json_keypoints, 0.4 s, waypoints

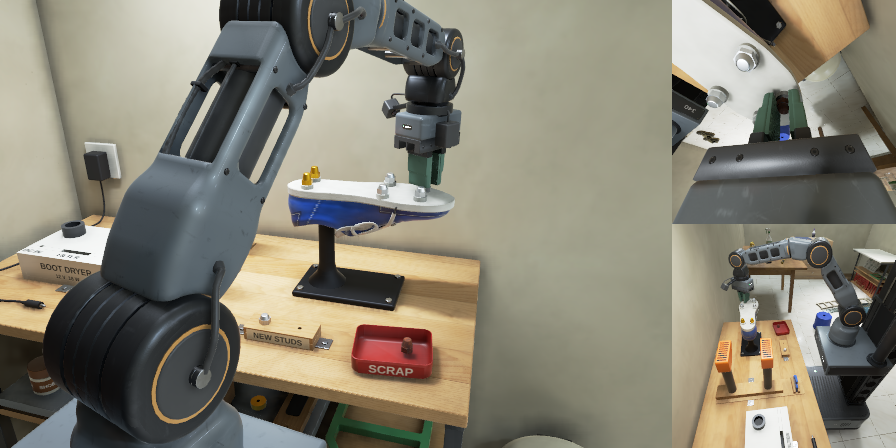R 586 -98 952, -1 0 -100, 89 -45 -1, 15. Base. Camera -197 -277 1203, 85 36 -39, 39 -92 -1
{"arm": {"points": [586.4, -97.6, 1072.5, 570.1, -89.8, 952.6, 601.0, -105.4, 952.4]}, "base": [0.0, 0.0, 0.000]}

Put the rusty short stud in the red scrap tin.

{"arm": {"points": [587.0, -98.0, 1073.4, 576.4, -101.5, 953.5, 594.8, -93.7, 953.3]}}
